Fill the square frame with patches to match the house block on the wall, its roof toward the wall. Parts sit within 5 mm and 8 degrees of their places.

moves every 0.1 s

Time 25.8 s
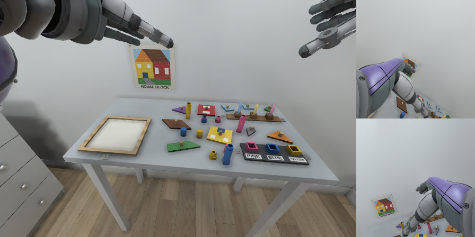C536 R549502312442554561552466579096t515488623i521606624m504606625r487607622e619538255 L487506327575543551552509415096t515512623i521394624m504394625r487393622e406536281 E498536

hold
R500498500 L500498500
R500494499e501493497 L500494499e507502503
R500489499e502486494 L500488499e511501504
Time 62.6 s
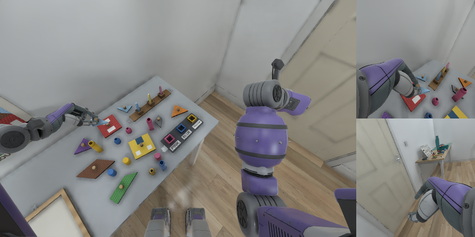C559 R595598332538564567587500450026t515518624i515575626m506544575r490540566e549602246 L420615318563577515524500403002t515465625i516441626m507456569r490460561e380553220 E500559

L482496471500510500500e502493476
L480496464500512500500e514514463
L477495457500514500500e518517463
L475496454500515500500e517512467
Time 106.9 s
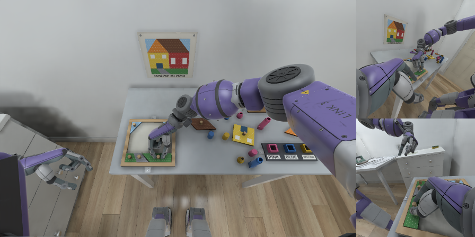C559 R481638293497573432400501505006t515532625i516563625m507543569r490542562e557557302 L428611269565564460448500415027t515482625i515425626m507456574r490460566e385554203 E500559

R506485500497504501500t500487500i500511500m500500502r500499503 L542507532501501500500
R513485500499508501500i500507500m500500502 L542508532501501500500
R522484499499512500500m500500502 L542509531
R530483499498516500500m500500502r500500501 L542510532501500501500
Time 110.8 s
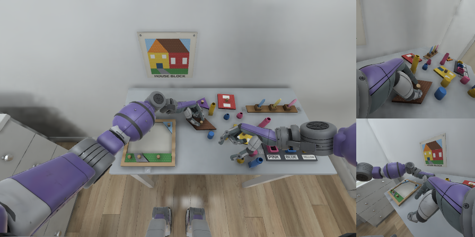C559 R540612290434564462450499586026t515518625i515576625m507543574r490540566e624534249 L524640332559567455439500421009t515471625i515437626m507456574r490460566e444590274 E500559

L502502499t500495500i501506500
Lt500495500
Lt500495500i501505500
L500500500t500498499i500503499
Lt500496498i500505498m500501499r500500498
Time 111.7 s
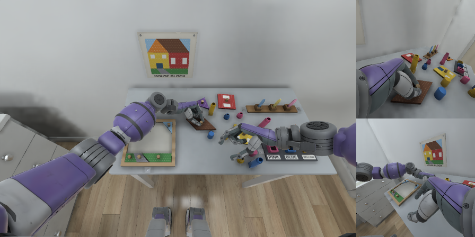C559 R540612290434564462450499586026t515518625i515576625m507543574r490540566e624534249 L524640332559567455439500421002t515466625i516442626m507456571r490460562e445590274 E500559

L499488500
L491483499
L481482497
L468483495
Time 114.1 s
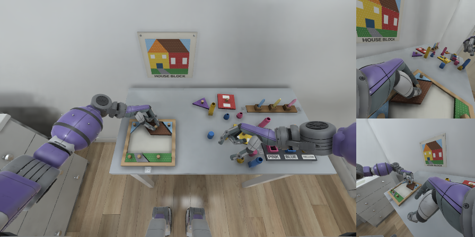C559 R540612291434564462450499586026t515518625i515576625m507543574r490540566e624534249 L474638325558566452437499422002t515466625i516442626m507456568r490459560e415587262 E500559

L504502504
L502502502
hold
hold
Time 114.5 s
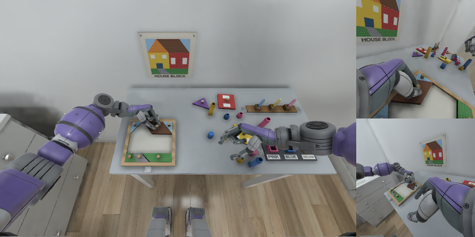C559 R540612291434564462450499586026t515518625i515576625m507543574r490540566e624535249 L476639327558566452437499422002t515467625i516443626m507456568r490459560e416587264 E500559

R506498501500503500500 Lt501496499i501503499
R512497503500508500500 L501501500501500501500t500498500i500501500
R519498504500513499500 L501500500t500501500i500499500
R525500504500517499500 L500500500501500501500i500498500
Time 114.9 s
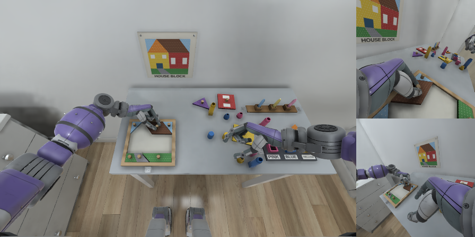C559 R545612292430565469460500591026t515518625i515576625m507543574r490540566e625533244 L476639327557567453437499422004t515468626i516443626m507456568r490459560e416587263 E500559

R531502505500518499500 L500500500501500501500t500501500i500498500
R535505506500518499500 L500499500t500502500i499497500
R540507508500519499500 L500495500499500500500t500505499i499494499m500500501r500500501
R543508509500519499500 L499490501498500498500t500509499i499490499m500500502r500501503
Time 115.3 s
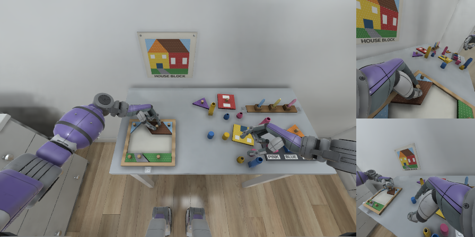C559 R560613295425566490486500599026t515518625i515576625m507543574r490540566e626530234 L476638327556568453437498422008t515471625i515439626m507456568r490459560e415587263 E500559

R544509509500518499500 L494485501499499498500t500512499i500486500r500501504
R547511510500519499500 L488482501t500514499i500484500m500500502r500501504
R549512511500519499500 L477479501500497499500t500513500i500486500m500500502
R549513511500519499500 L467478502500496499500t500508500m499500504
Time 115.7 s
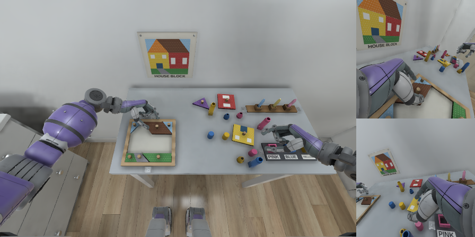C559 R580618301426567510514500599026t515518625i515576625m507543574r490540566e626528230 L470630327559566454439499421033t515486624i515421625m507456571r490460565e410584261 E500559

R550514511500519499500 L460477503499497499500r500500501
R549515511500519498500 L458477503499497499500m500500502
R548515510499519498500 L457477504500497499500
R547514510499519499500 L456477503500497499500e480483497
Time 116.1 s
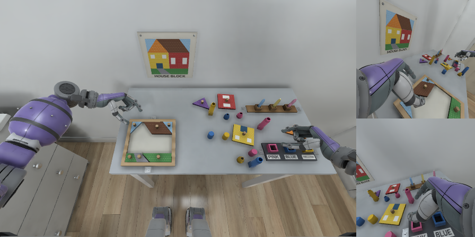C559 R602624306433568530541500591026t515518625i515576625m507543574r490540566e626530233 L452620328562566457443499418039t515490624i515417625m506456574r490460566e401579258 E500559

R544513510499519499500 L456479503500497499500e482482499
R542512510499519499500 L456482503499497500500e485484500
R538511509500519499500 L459487503499497500500
R533510508499519499500 L466492503500497499500
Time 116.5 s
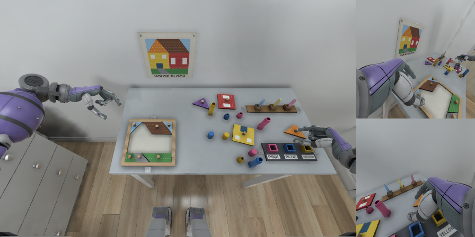C559 R621630311445569547565500576027t515518625i515576625m507543574r490540566e626533237 L434613330564565459447499415039t515490624i515417625m506456574r490460566e395572258 E500559

R529508507499519499500 L473496503500497499500
R523507506499519499500 L482502501500498499500
R516506506499517499500 L491503500500499500500
R511505505499514500500
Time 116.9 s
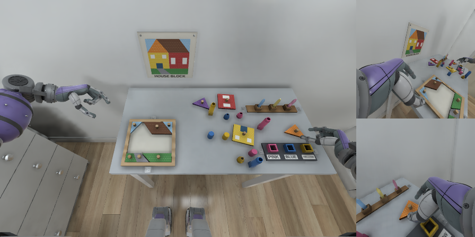C559 R632633314460571558583500556027t515518625i515576625m507543574r490540566e625535240 L425612331567564462450500413039t515490624i515417625m506456574r490460566e394570258 E500559

R506502502500508500500
hold
hold
hold
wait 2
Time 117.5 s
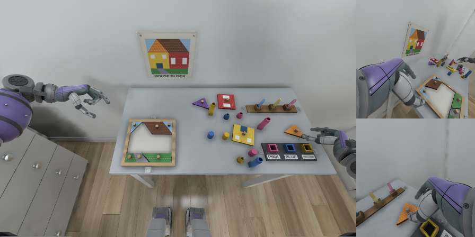C559 R633633315464571561587500550027t515518625i515576625m507543574r490540566e625535241 L425612331566564462450500413039t515490624i515417625m506456574r490460566e394570258 E500559

R497505505t500504500i500497500
R494510509t500506500i500495500
R493512511t500506500i500495500
R494512511t500505500i500495500
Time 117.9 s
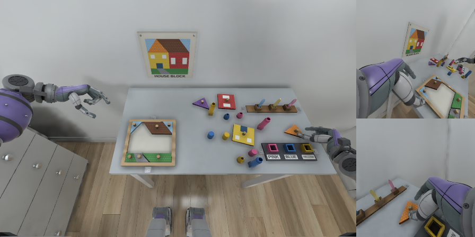C559 R631637318464571561587500550019t515523625i515571625m507543574r490540566e624538245 L425612331566564462450500413039t515490624i515417625m506456574r490460566e394570258 E500559

R495510508t500505500i500495500
R496507506t500505500i500495500
R498504504t500505500i500495500
R499503502t500505500i500495500
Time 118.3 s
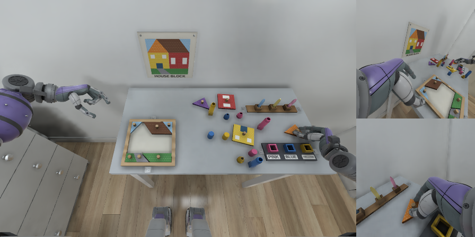C559 R630640321464571561587500550010t515529625i515565626m507543574r490540566e623541248 L425612331566564462450500413039t515490624i515417625m506456574r490460566e394570259 E500559

Rt500505500i501495500
Rt500505500i501494500
R500500500t500505500i501495500
Rt500506500i500494500
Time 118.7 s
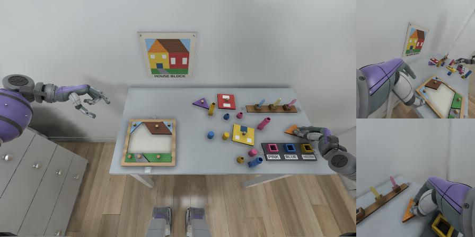C559 R630640321464571561587500550002t515534625i516560626m507543574r490540566e622542249 L425612331566564462450500413039t515490624i515417625m506456574r490460566e394570259 E500559

Rt500504499i500496499
Rt500505498i500495498m500500498r500500497
Rm500500497
Rm500500497r500500497
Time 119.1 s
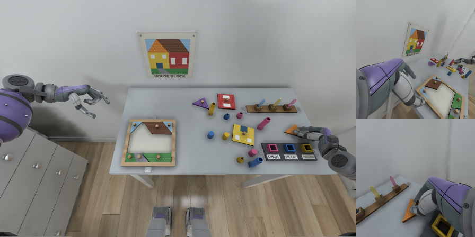C559 R630640321464571561587500550001t515535625i516559626m507543572r490540564e622542249 L425612331566564462450500413039t515490624i515417625m506456574r490460566e394570258 E500559

R500496500m500500497r500501498
R500490500
R500482500
R499472500
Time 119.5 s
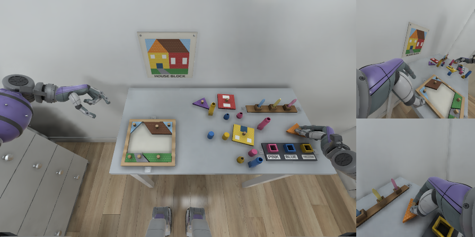C559 R630636321465571561587500550001t515535625i516559626m507543569r490541562e624539246 L425612331566564462450500413039t515490624i515417625m506456574r490460566e394570258 E500559

R493465500500499500500
R485462500500497500500
R474464501500496500500
R462471501500495500500
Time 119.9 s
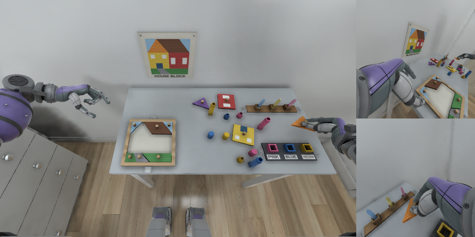C559 R623621321463571560585500552001t515535625i516559626m507543569r490541562e626530234 L425612331566564462450500413039t515490624i515417625m506456574r490460566e394570259 E500559

R453479501501495500500
R448486501501496500500
R447492501500496500500
R445496501500496500500
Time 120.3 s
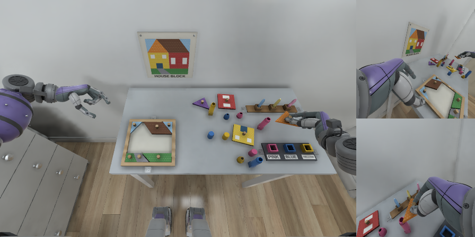C559 R601614321459571558582500558001t515535625i516559626m507543569r490541562e626529233 L425612331566564462450500413039t515490624i515417625m506456574r490460566e394570259 E500559

R446499500500497500500
R444500501500497501500
R445501501500497501500
R444502500500497500500
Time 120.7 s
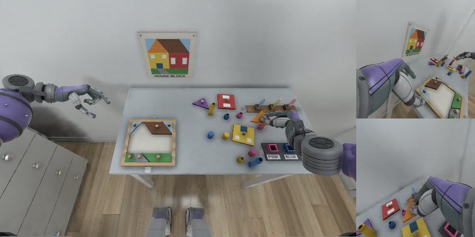C559 R577614321457571556579500561001t515535625i516559626m507543569r490541562e624535244 L425612331566564462450500413039t515490624i515417625m506456574r490460566e394570259 E500559

R445503500500498500500e487523539
R446504500500498500500e483524542
R447504501500497500500
R446505501
